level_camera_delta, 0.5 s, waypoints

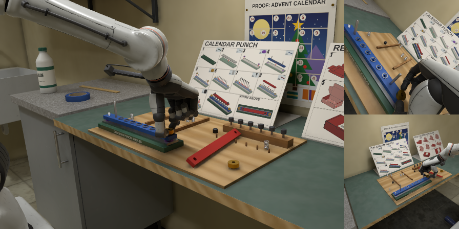R -21 318 898, 2 100 3, 42 -4 91, 16, tips 24 40 154, 26 90 157, 9 63 98, -14 59 88, -31 58 80. Base. Camera 1229, -1 28 96, 100 5 0

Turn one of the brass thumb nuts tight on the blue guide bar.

R500500500500500500486t487511499i513490498m500500500l500500500 B500500500
